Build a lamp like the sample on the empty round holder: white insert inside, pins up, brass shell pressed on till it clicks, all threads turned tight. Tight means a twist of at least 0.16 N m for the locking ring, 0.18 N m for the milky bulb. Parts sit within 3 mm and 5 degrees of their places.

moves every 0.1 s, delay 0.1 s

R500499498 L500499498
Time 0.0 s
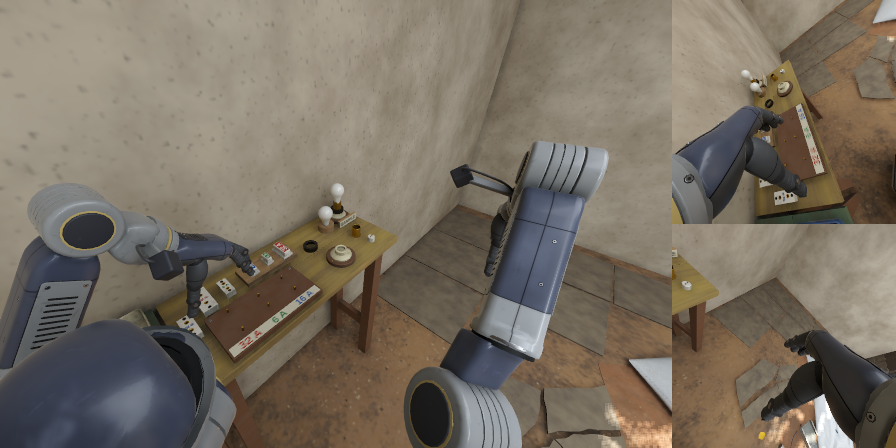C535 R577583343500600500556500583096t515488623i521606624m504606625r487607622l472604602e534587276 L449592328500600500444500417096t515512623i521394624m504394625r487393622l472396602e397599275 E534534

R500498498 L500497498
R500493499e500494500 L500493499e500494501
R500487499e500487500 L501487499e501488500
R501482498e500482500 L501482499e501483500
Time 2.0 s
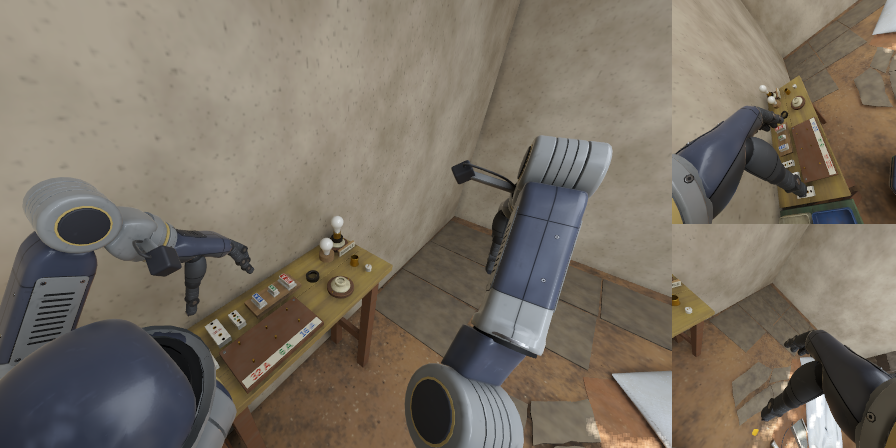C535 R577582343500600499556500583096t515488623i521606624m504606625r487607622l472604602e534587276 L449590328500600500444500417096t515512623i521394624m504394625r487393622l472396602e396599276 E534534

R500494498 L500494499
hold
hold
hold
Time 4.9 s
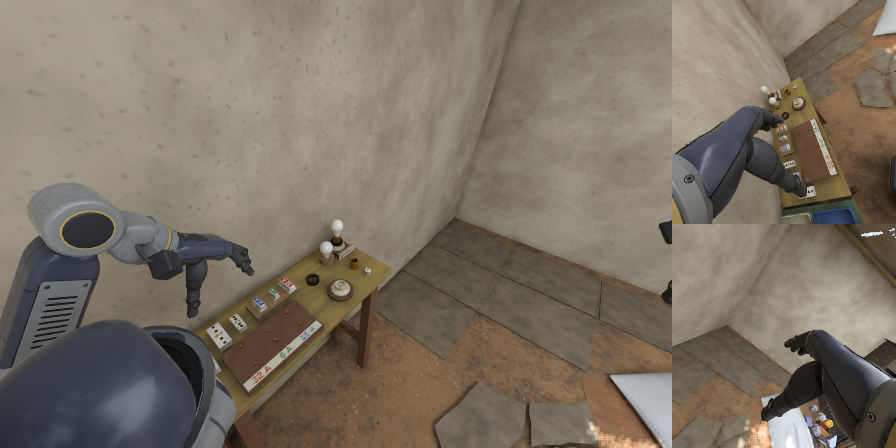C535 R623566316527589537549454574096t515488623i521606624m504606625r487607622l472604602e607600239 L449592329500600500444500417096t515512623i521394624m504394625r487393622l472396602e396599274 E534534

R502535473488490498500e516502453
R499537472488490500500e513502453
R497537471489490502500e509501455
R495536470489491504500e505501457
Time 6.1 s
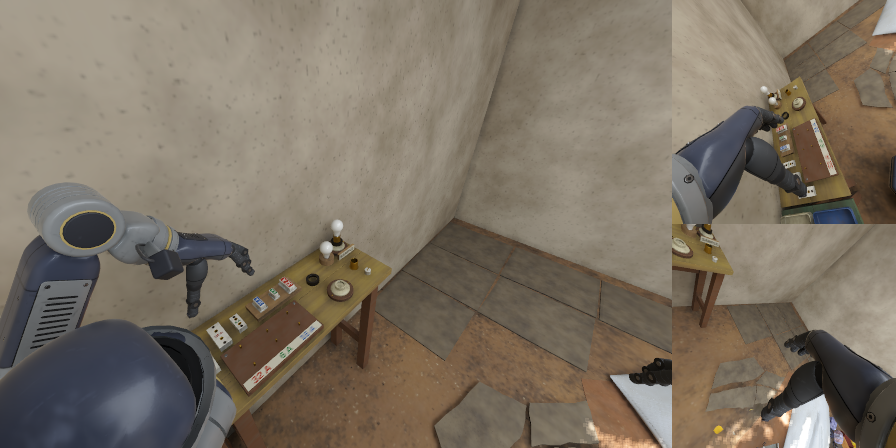C535 R615609280507600503519495598096t515488623i521606624m504606625r487607622l472604602e613602188 L449592329500600500444500417096t515512623i521394624m504394625r487393622l472396602e396599275 E534534

R493509489498498504500e496501490
R496505493499499502500e498500493
R498502496499500501500
R499500498
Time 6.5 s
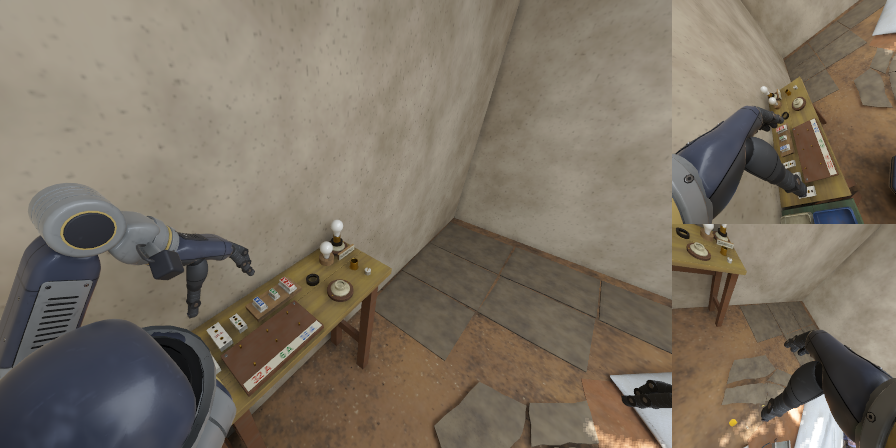C535 R612614276501600500516499599096t515488623i521606624m504606625r487607622l472604602e611602183 L449592329500600500444500417096t515512623i521394624m504394625r487393622l472396602e396599275 E534534

hold
hold
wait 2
R499499498
hold
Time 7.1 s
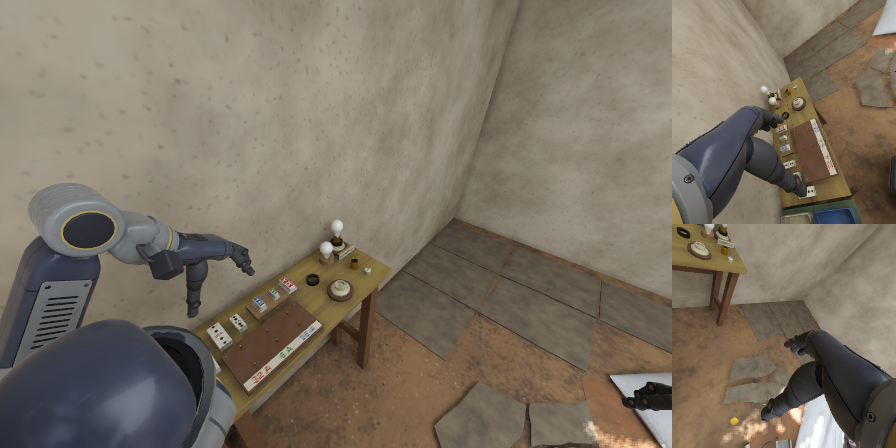C535 R612614275500600500516500599096t515488623i521606624m504606625r487607622l472604602e611602183 L449592329500600500444500417096t515512623i521394624m504394625r487393622l472396602e396599275 E534534

hold
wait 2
L499501499
L498503498499499500500
L498506497498499499500
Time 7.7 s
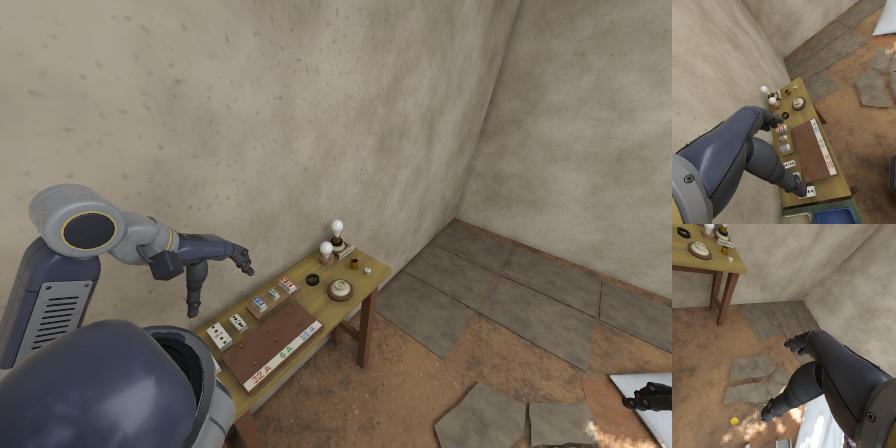C535 R612614275500600500516500599096t515488623i521606624m504606625r487607622l472604602e611602183 L449592329500600500444500417096t515512623i521394624m504394625r487393622l472396602e396599275 E534534

L497509496497498499500
L496511495495498498500e501504489
L496514494494498498500e501504486
L495517493494497498500e502507484
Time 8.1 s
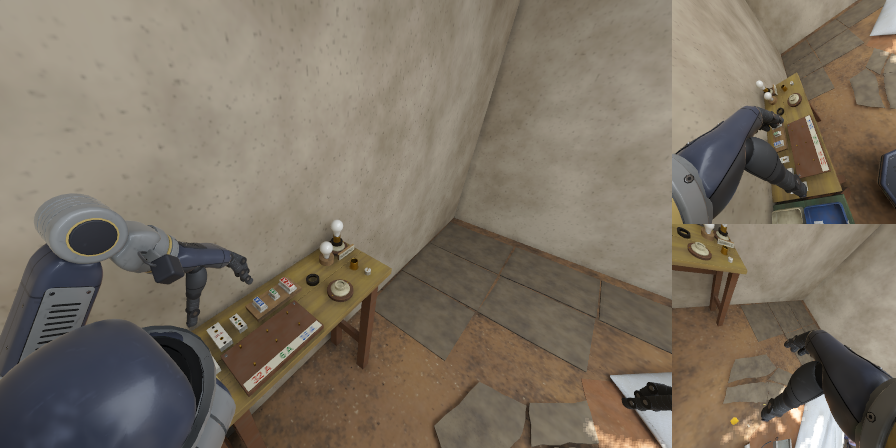C535 R612614275500600500516500599096t515488623i521606624m504606625r487607622l472604602e611602183 L447597327502600493446495416096t515512623i521394624m504394625r487393622l472396602e397601272 E534534

L496519491494496497500e505509483
L496520490493496496500e506510481
L497522488492497496500e507511480
L499524487491497495500e508511479
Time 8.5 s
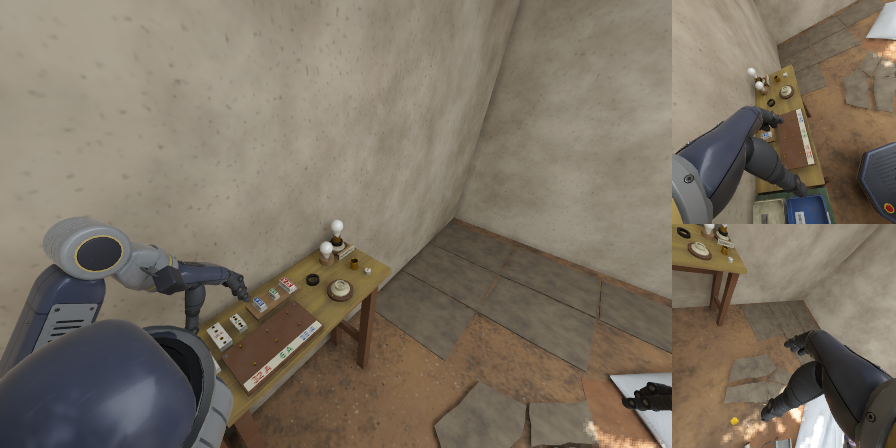C535 R612614275500600500516500599096t515488623i521606624m504606625r487607622l472604602e611602183 L446606323508598483450489414096t515512623i521394624m504394625r487393622l472396602e399605264 E534534

L501526486491496494500e511512478
L503527484491496493500e514514475
L505526483491496493500e516514476
L508526482491496492500e518514476
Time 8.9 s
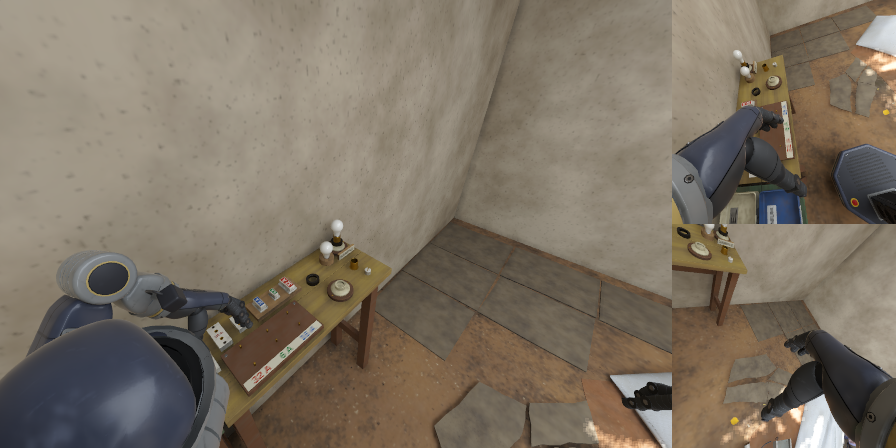C535 R612614275500600500516500599096t515488623i521606624m504606625r487607622l472604602e611602183 L447617316519593470454481413096t515512623i521394624m504394625r487393622l472396602e404611253 E534534

L512526482491497491500e520514477
L516525483491497490500e522515479
L520523484492498489500e524515480
L523520485493498488500e526515482
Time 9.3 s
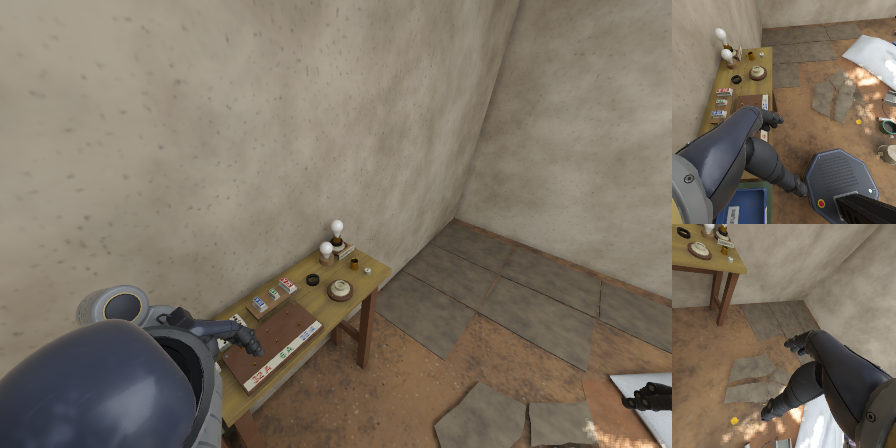C535 R612614275500600500516500599096t515488623i521606624m504606625r487607622l472604602e611602183 L454629308533584458455475414096t515512623i521394624m504394625r487393622l472396602e413618243 E534534

L527517486494498487500
L530514489496499487500
L533511492498500487500e532515490
L535507496499500487500e534516494
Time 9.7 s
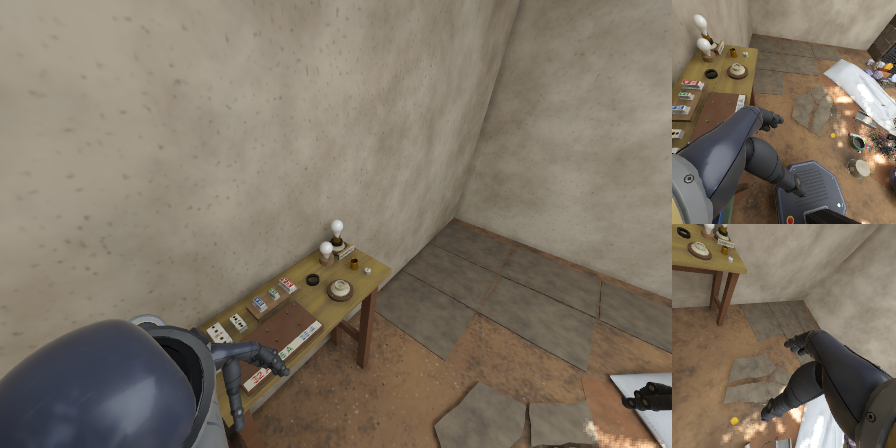C535 R612614275500600500516500599096t515488623i521606624m504606625r487607622l472604602e611602183 L468636303550572452452478415096t515512623i521394624m504394625r487393622l472396602e426624236 E534534

R499499499 L536502500500500487500e535515498
L537498503502501487500e534514502
L536494506504501487500e533514506
L535489510505501488500e532513510
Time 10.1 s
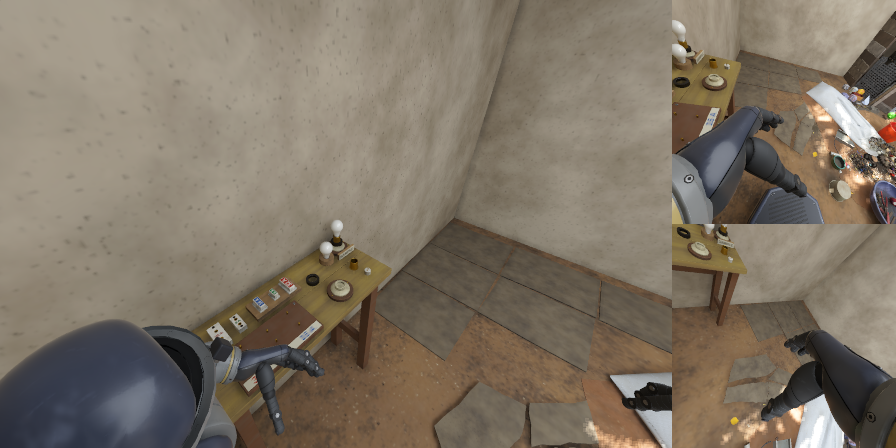C535 R612614275500600500516500599096t515488623i521606624m504606625r487607622l472604602e611602183 L485636303563561453447489416096t515512623i521394624m504394625r487393622l472396602e441631235 E534534

L533486513507502489500e531512514
L531483516509502490500e528511517
L528480518510502492500e524510521
L524478518511502494500e521508524
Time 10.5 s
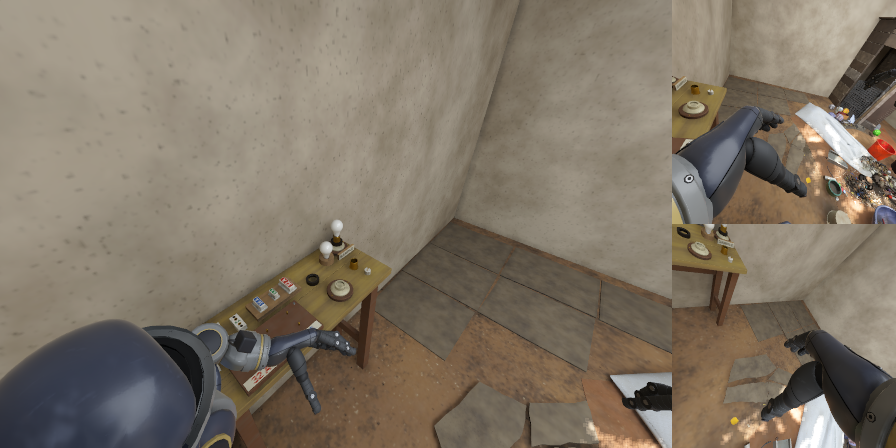C535 R612614275500600500516500599096t515488623i521606624m504606625r487607622l472604602e611602183 L500629310571556457444507417096t515512623i521394624m504394625r487393622l472396602e454636241 E534534

L521477519513502495500e517507526
L518477519514503496500e512506528
L515478519514503498500e508505530
L511479519513502500500
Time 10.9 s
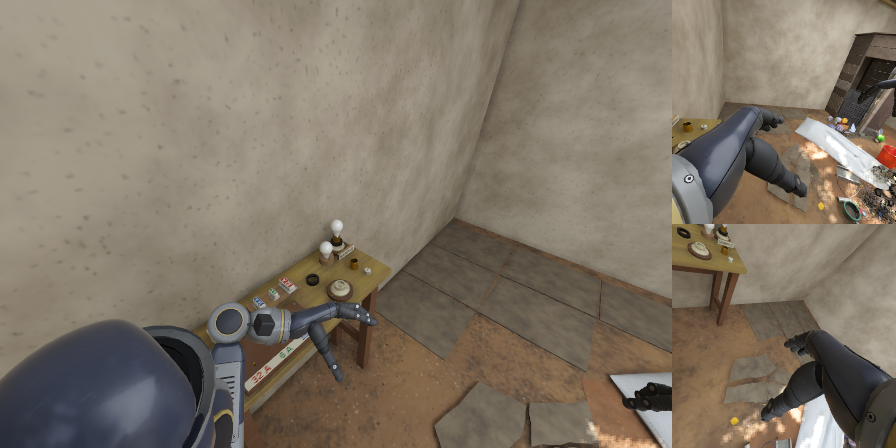C535 R612614275500600500516500599096t515488623i521606624m504606625r487607622l472604602e611602183 L510619319573559465442527423096t515512623i521394624m504394625r487393622l472396602e462640252 E534534

L508480517514502502500
L506482515514502504500e495500529
L503485515513502505500e489499528
L500489515513502507500e485498529
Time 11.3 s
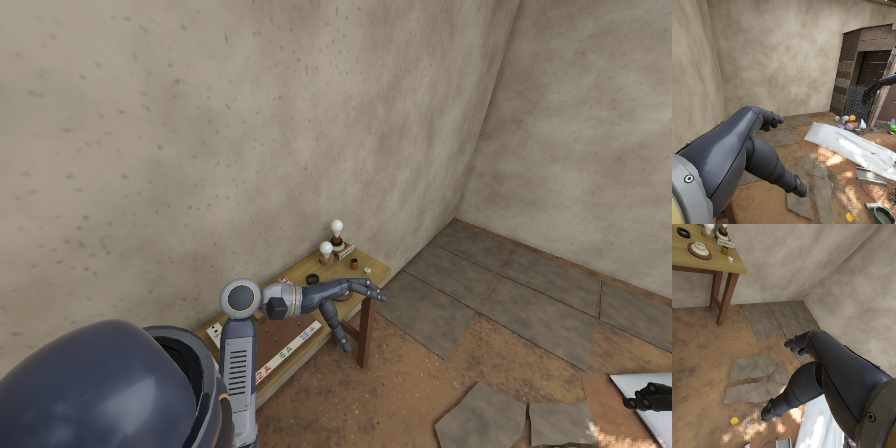C535 R612614275500600500516500599096t515488623i521606624m504606625r487607622l472604602e611602182 L514611327569568476438539432096t515512623i521394624m504394625r487393622l472396602e462641266 E534534

L498492513512502509500e484497526
L496496511511502510500e482495523
L494499510510501510500e479494519
L492503509509501511500e477494517
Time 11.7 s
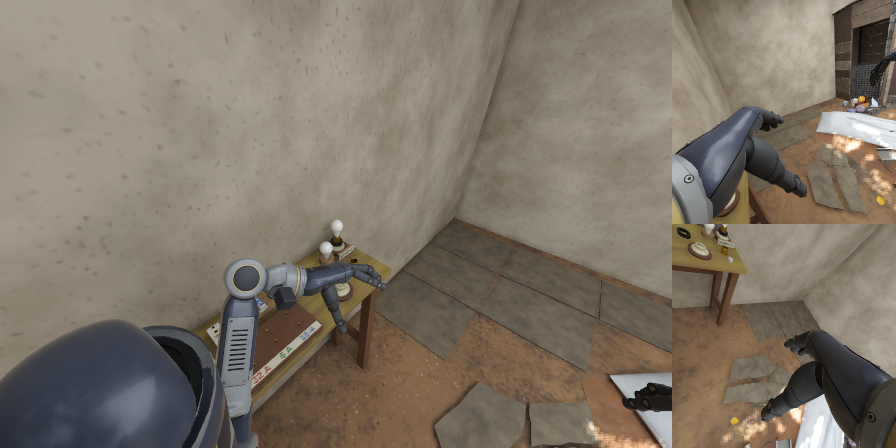C535 R612614275500600500516500599096t515488623i521606624m504606625r487607622l472604602e611602182 L513609333558580487430541442096t515512623i521394624m504394625r487393622l472396602e455639278 E534534

L490505508508501512500e476493515
L489507507507501512500e475491512
L487510507506501512500e474491509
L486512505504500512500e475491507
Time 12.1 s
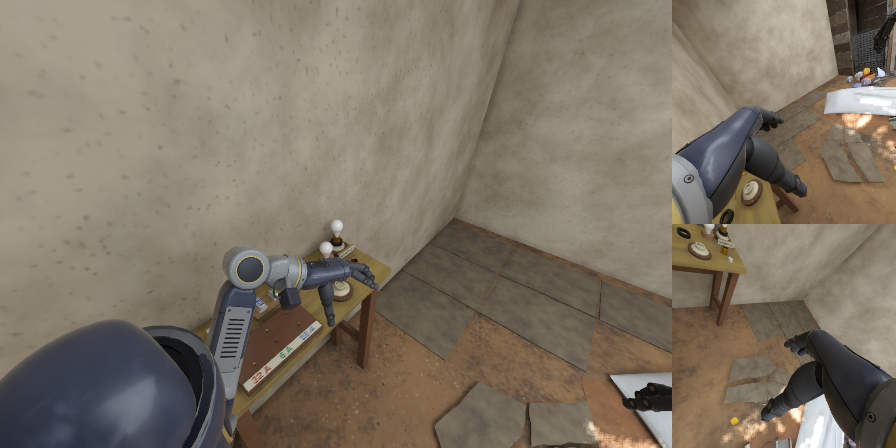C535 R612614275500600500516500599096t515488623i521606624m504606625r487607622l472604602e611602182 L508613338542591496422534448096t515512623i521394624m504394625r487393622l472396602e445636284 E534534

L485513504503500511500e476490504
L484514503503500511500e476490502
L483514502502500511500e477490501
L483514501501500511500e479490501
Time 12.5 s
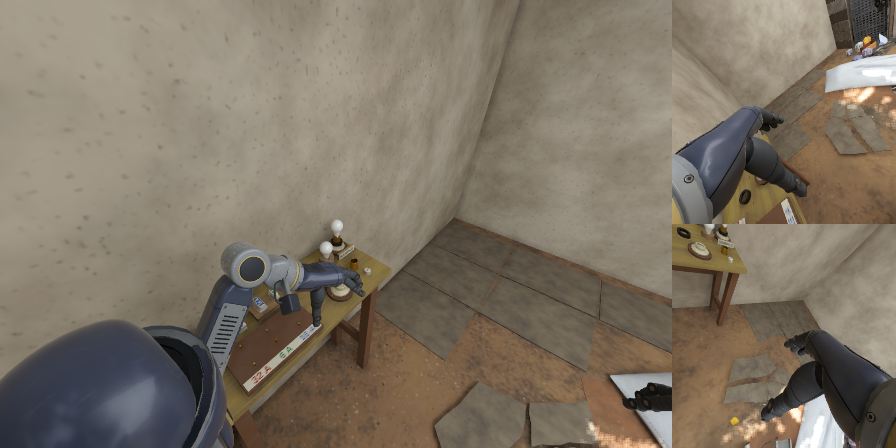C535 R612614275500600500516500599096t515488623i521606624m504606625r487607622l472604602e611602182 L502618340528596500417524449096t515512623i521394624m504394625r487393622l472396602e434632286 E534534

L484514500501500510500e481490499
L485514499500500509500e483491498
L485512498499500508500e484491498
L486511498499500507500e486492497
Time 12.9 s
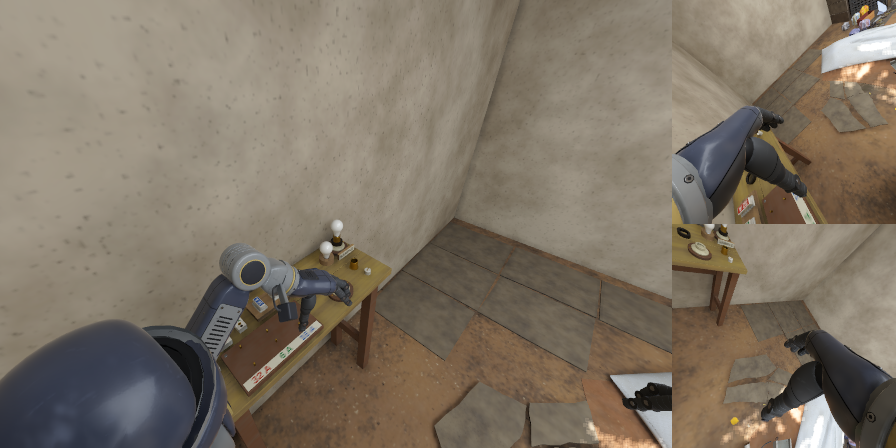C535 R612614275500600500516500599096t515488623i521606624m504606625r487607622l472604602e611602182 L493626340511599501415510449096t515512623i521394624m504394625r487393622l472396602e425628285 E534534

L488510498500500506500e488493497
L489508498500500505500e490494497
L491506498499500504500e493496499
L493505498499500503500e495497499
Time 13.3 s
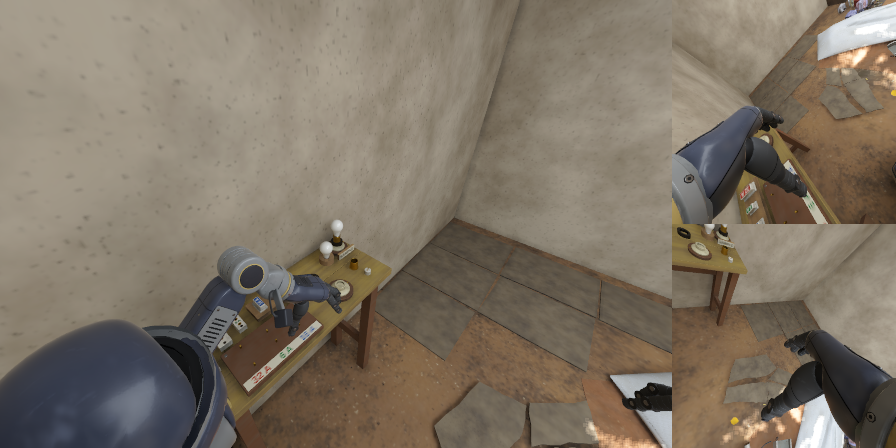C535 R612614275500600500516500599096t515488623i521606624m504606625r487607622l472604602e611602182 L488630340502600500414502449096t515512623i521394624m504394625r487393622l472396602e420625284 E534534

L495503498e496497499
hold
hold
hold
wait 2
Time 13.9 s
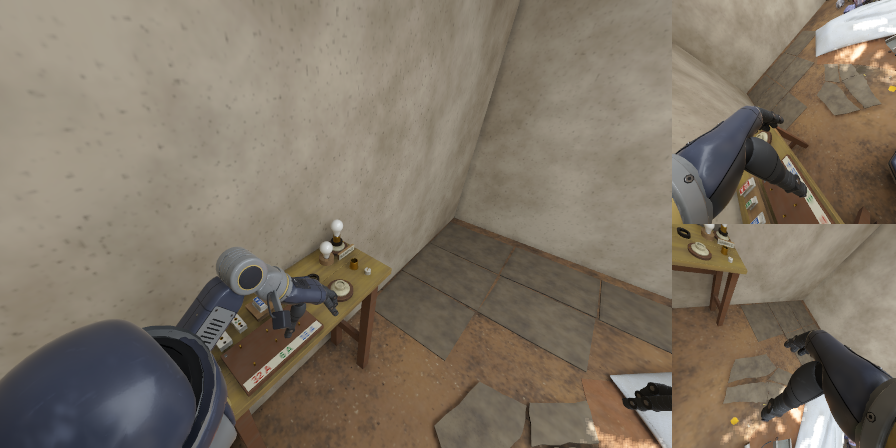C535 R612614275500600500516500599096t515488623i521606624m504606625r487607622l472604602e611602182 L486631339500600500414500449096t515512623i521394624m504394625r487393622l472396602e418624283 E534534

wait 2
E494503
E473517
E442537
E412556
E396565
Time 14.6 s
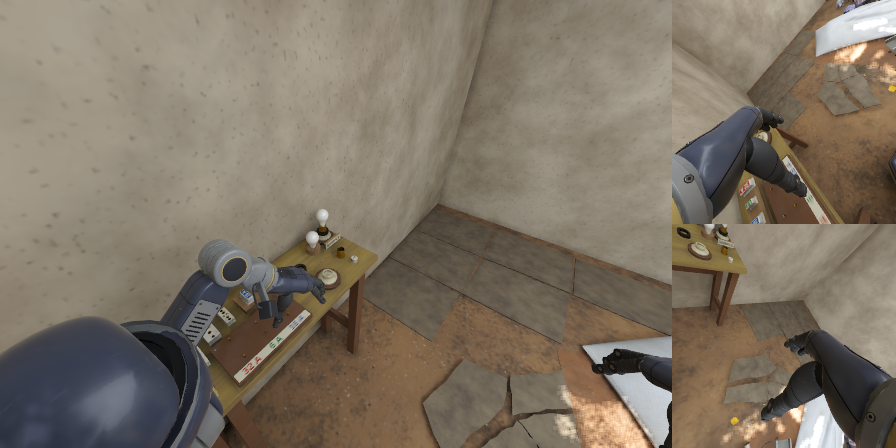C538 R606612287500600500506500600096t515488623i521606624m504606625r487607622l472604602e615600194 L475630338500600500420500441096t515512623i521394624m504394625r487393622l472396602e413622275 E528538

L499499498 E400563
E424547
hold
hold
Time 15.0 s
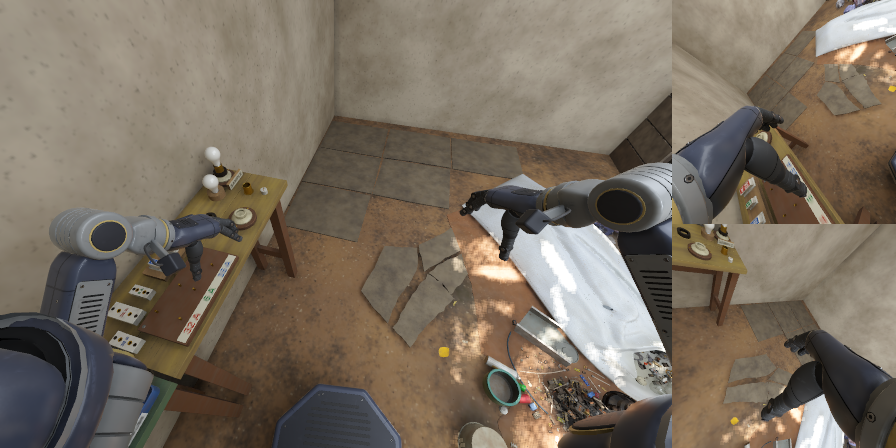C554 R572606328500600500465500594096t515488623i521606624m504606625r487607622l472604602e618594248 L431623321500600500451500413096t515512623i521394624m504394625r487393622l472396602e400616238 E504553

hold
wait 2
L500500499
hold
B501500502
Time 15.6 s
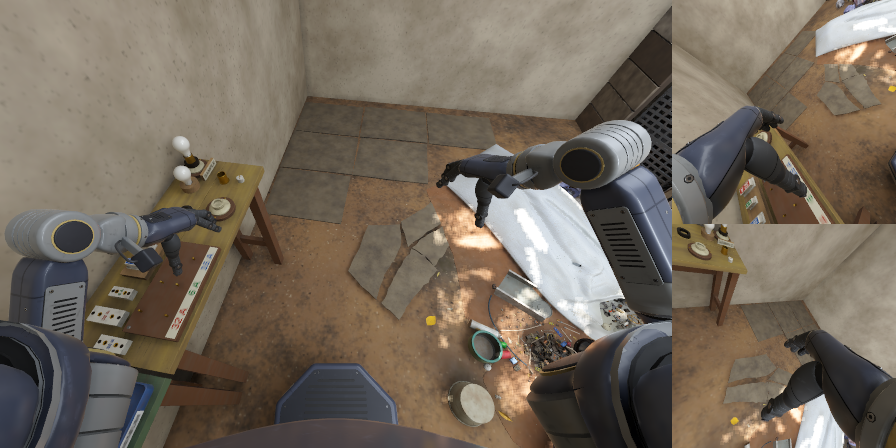C556 R565605333500600500459500591096t515488623i521606624m504606625r487607622l472604602e616593256 L425623317501600500457500410096t515512623i521394624m504394625r487393622l472396602e400615232 E500555

B506498508
B514495518
B522493528
B528491537
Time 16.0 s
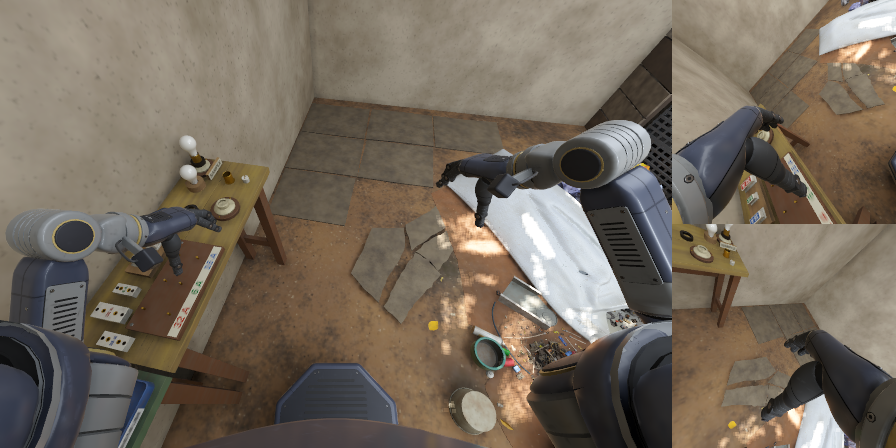C556 R565605334501600500459500591096t515488623i521606624m504606625r487607622l472604602e617593255 L425623317501600500457501410096t515512623i521394624m504394625r487393622l472396602e400615234 E500556

B535489546
B541487554
B547486561
B551485567
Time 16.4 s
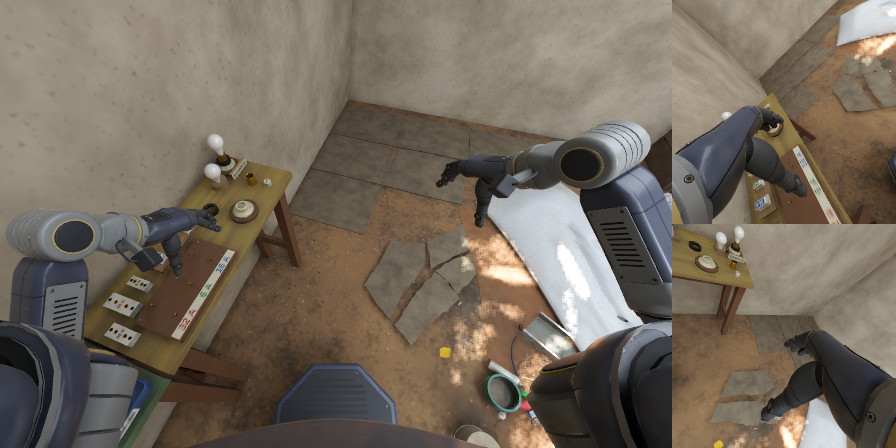C556 R565605334500600500459500591096t515488623i521606624m504606625r487607622l472604602e616593251 L425623317500600500457500410096t515512623i521394624m504394625r487393622l472396602e399615233 E500556

B555484571
B557483575
B559483577
B560483579
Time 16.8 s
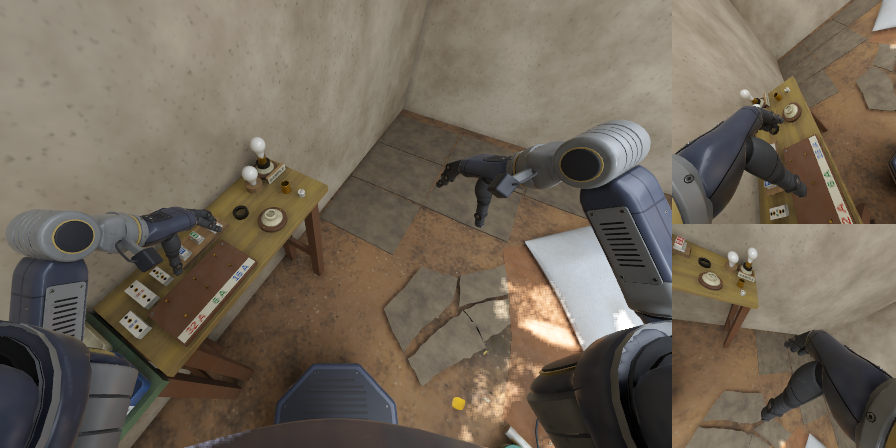C556 R565605334500600500459500591096t515488623i521606624m504606625r487607622l472604602e615593250 L425623317500600500457500410096t515512623i521394624m504394625r487393622l472396602e399615232 E500555

L498500499 B560483578
B559484577
B557484574
B554484570
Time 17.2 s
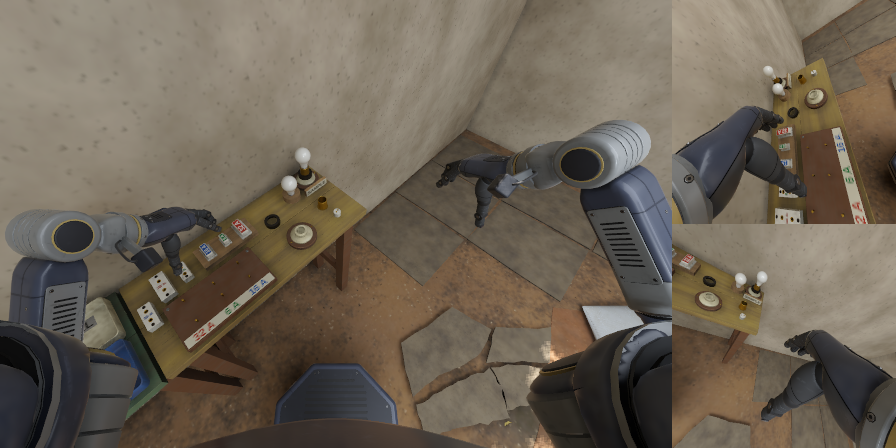C556 R565605333500600500459500591096t515488623i521606624m504606625r487607622l472604602e615593249 L425623317500600500457500410096t515512623i521394624m504394625r487393622l472396602e399615232 E500555

B549485565
B544487559
B539488551
B533490543
